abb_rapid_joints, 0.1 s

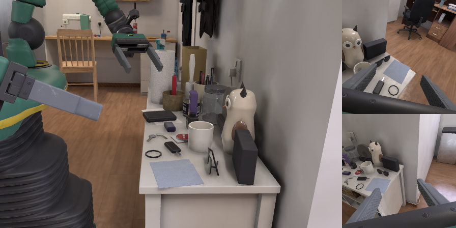R joints 77 15 -5 132 63 77 25, 318 -411 267, 81 37 -46, 46 -88 10, 81. L joints 14 11 3 137 83 56 39, 436 48 253, 35 -77 -53, -90 -43 2, 99. Torso joints 464. Base. Camera 392 -855 397, 14 94 -31, 99 -14 3
T_ROB_R: MoveAbsJ [76.7,15.1,-5.3,132.1,62.6,76.6,25.3], vmax, fine, tool0;
T_ROB_R: g_MoveTo 81.0;
T_ROB_L: MoveAbsJ [13.9,11.3,3.3,137.0,82.6,55.8,39.0], vmax, fine, tool0;
T_ROB_L: g_MoveTo 98.6;
Set_torso [463.6];
Set_base [0.0,0.0,0.0];

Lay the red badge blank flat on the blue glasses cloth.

T_ROB_R: MoveAbsJ [70.7,14.9,-1.7,134.5,62.6,69.3,23.5], vmax, fine, tool0;
T_ROB_R: g_MoveTo 72.0;
T_ROB_L: MoveAbsJ [12.3,14.1,3.6,134.5,83.0,50.0,41.6], vmax, fine, tool0;
T_ROB_L: g_MoveTo 94.6;
Set_base [0.0,-0.1,0.0];
